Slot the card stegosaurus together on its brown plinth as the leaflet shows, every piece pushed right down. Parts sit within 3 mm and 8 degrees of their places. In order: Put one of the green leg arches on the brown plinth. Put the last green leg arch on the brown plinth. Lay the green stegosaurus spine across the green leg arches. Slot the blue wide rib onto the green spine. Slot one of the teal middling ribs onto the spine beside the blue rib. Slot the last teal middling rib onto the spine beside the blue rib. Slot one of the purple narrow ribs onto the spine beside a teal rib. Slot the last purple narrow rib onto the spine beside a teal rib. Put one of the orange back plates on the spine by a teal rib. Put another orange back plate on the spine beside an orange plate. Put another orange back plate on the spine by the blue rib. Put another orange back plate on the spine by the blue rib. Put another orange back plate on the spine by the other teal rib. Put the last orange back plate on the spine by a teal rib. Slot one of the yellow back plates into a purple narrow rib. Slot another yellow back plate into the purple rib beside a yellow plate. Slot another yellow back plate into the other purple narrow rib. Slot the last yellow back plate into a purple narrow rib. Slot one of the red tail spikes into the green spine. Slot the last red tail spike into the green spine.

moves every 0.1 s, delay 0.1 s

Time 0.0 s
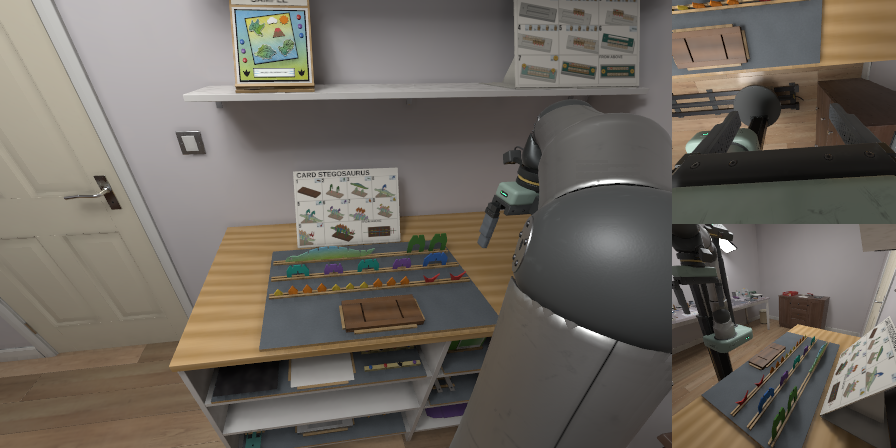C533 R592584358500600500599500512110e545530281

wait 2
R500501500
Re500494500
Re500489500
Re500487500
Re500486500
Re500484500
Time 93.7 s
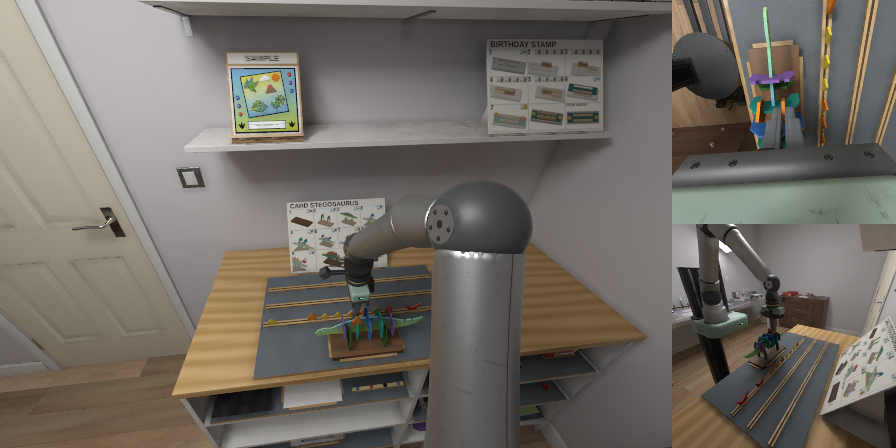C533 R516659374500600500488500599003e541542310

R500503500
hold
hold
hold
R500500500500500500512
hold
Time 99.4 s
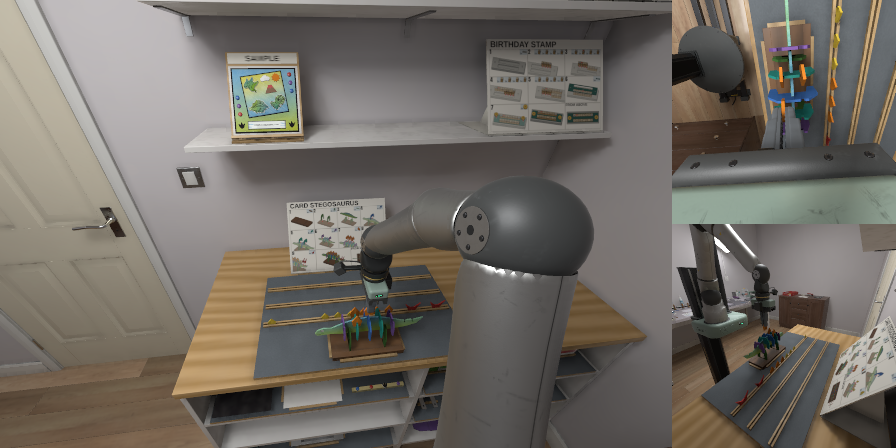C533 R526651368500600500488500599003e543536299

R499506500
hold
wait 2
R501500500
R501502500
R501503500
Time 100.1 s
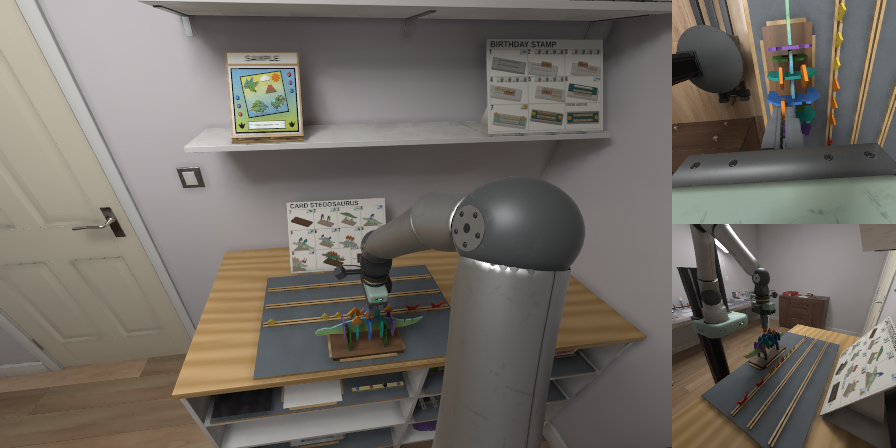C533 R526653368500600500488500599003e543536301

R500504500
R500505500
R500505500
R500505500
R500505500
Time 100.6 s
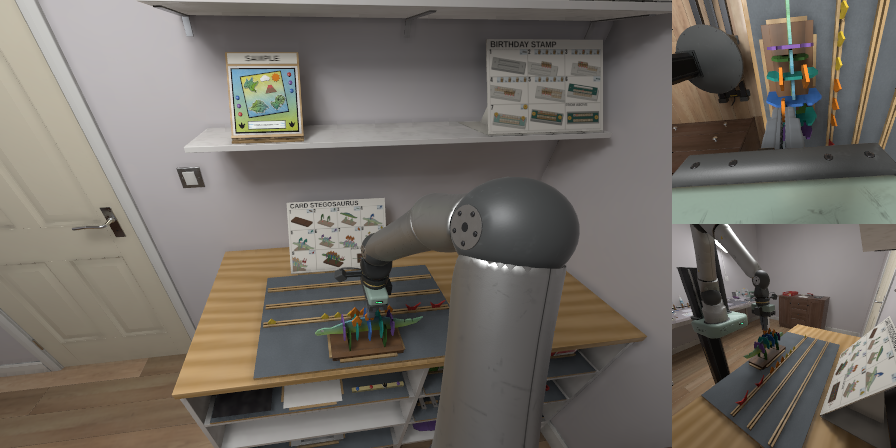C533 R526655368500600500488500599003e543537302

R500505500
R500505500
R500505500
R500505500
R500504500
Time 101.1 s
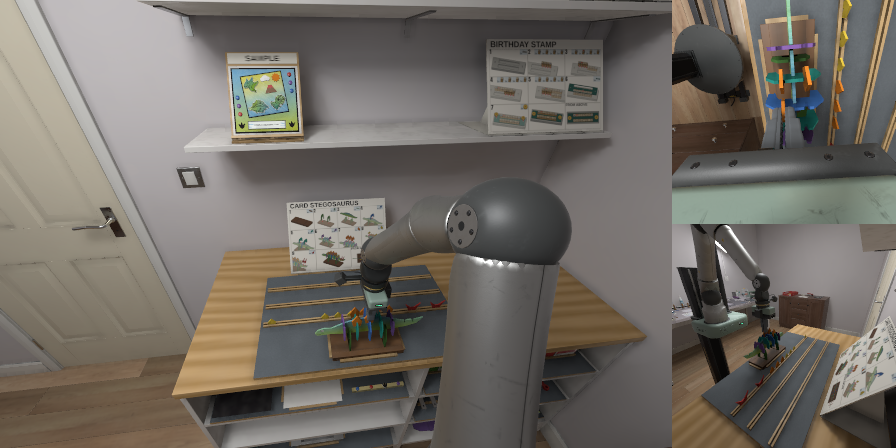C533 R526658368500600500488500599003e543538304

R500503500
R500502500
hold
hold
R500501500500500500512
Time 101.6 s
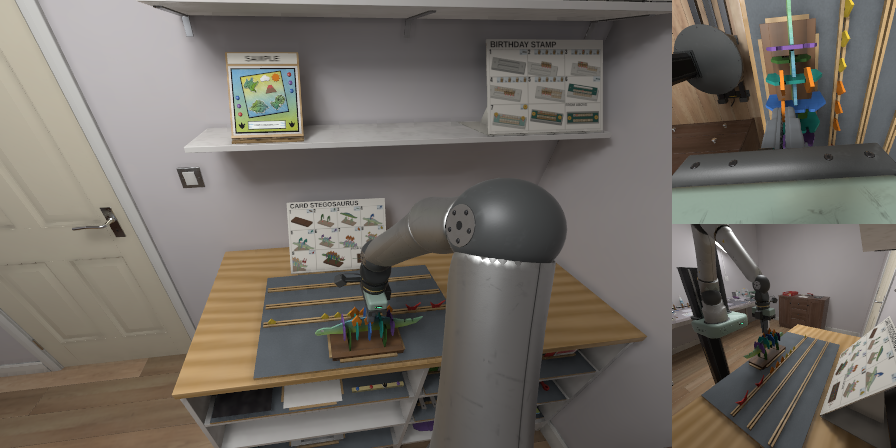C533 R526659368500600500488500599003e543538305

hold
hold
hold
R500498500
R500489500
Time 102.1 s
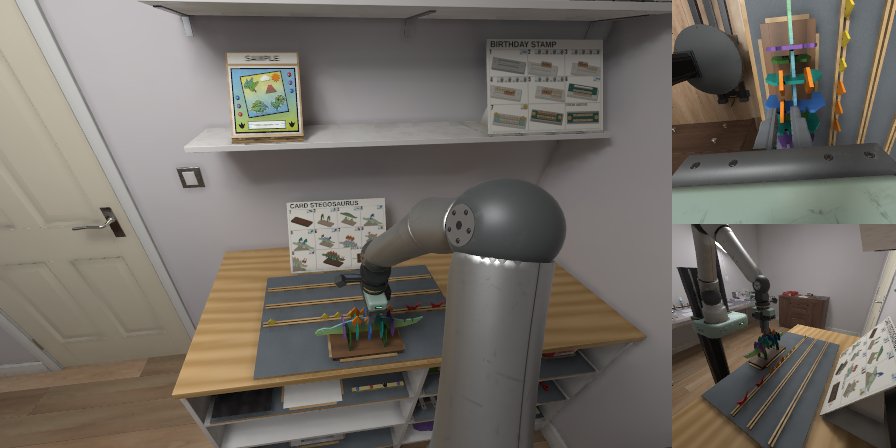C533 R526660368500600500488500599015e544538305

R500479503
R500478516
R500484531
R500499542
R500515546
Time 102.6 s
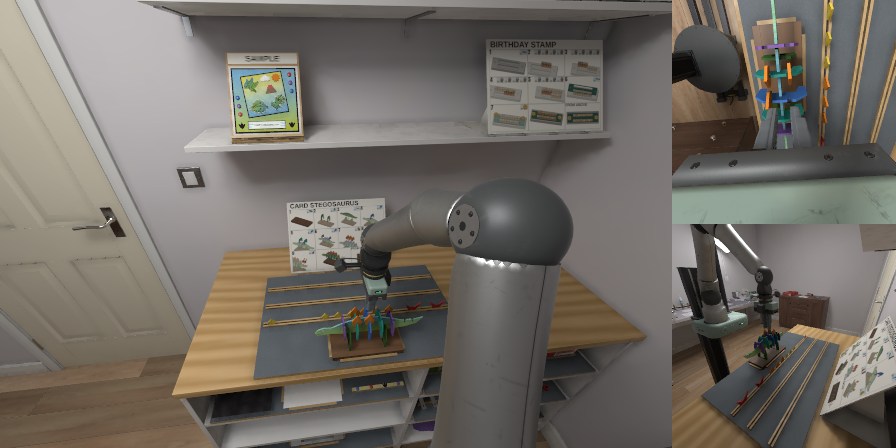C533 R526651378500600500488500599015e544541308

R501530542
R500539533
R500542522
R500541513
R500534506
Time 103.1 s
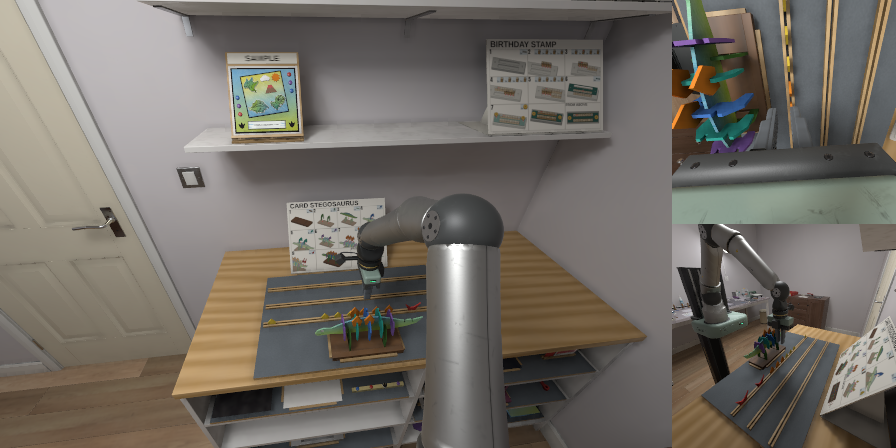C533 R526669395500600499488501599015e545556328

R500526503
R500519501
R500513500
R500506499
hold
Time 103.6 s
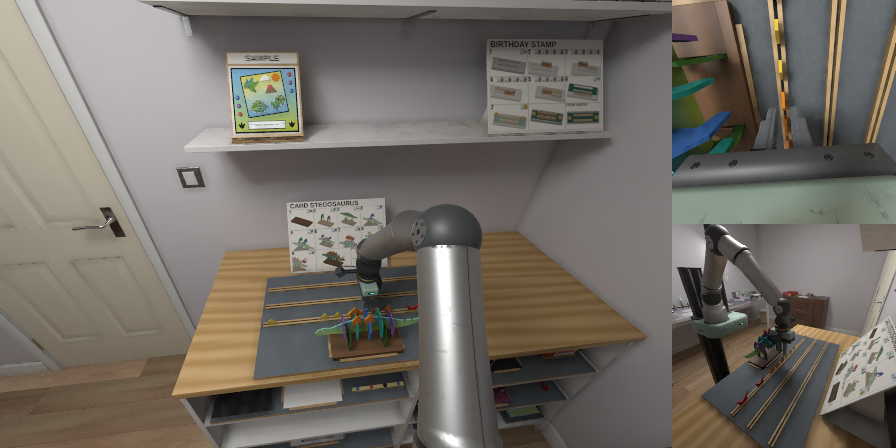C533 R526681397500600500488500599015e545561332

hold
R500505501
R500511501
R500514500499500500500
R500515500
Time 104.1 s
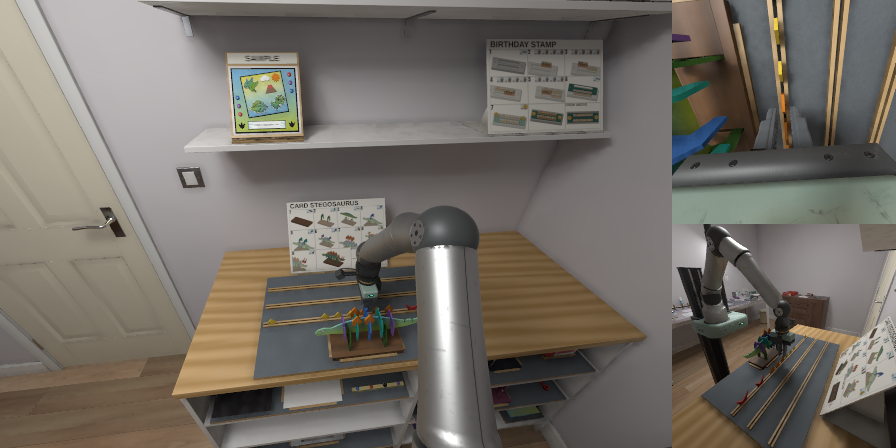C533 R526684397500600500488500599015e544564334

R500512500499500500500
R500508500
hold
R500500500500500500485
hold
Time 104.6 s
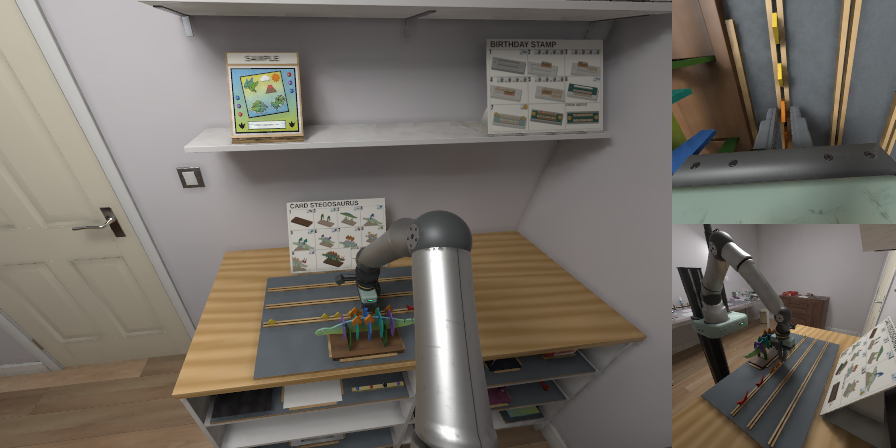C533 R526689397500600498488502599014e544566336

R500500500
hold
R500498500
R500488500
R500477500
R500467498
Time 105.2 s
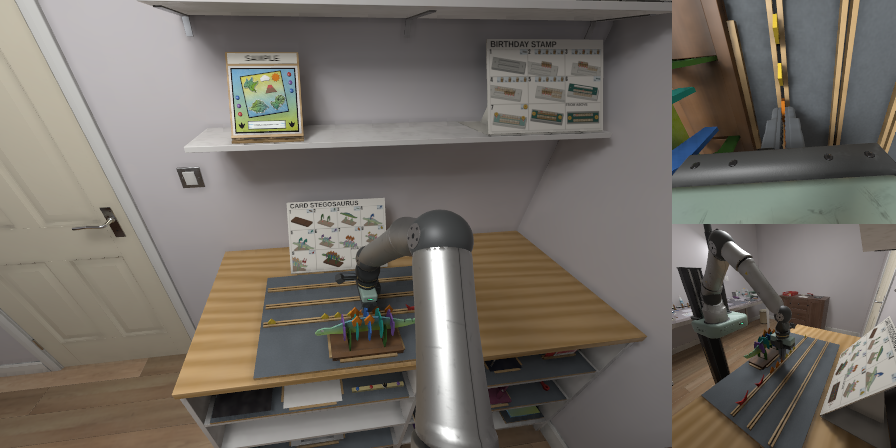C533 R526685397500600499488501599003e545563334

R500460496
R499455490500500500500
R499453485501500500500
R499455479
R498459473
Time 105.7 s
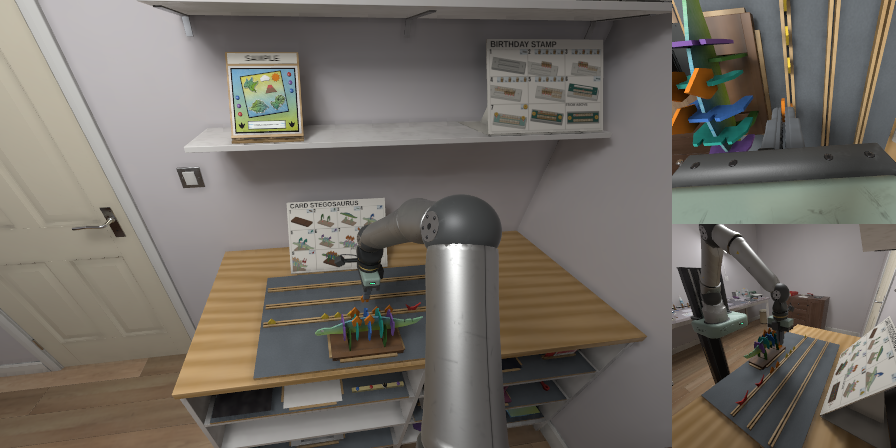C533 R526661392500600500488500599003e545548319

R498467470
R498477470500500500500
R499494475
R499507482
R499511491
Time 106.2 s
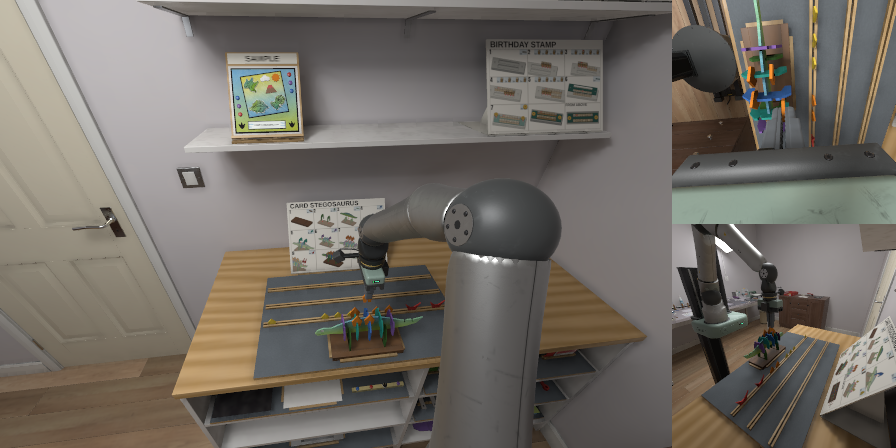C533 R525650377500600500488500599003e543539305

R500508497
R500505500
hold
hold
hold
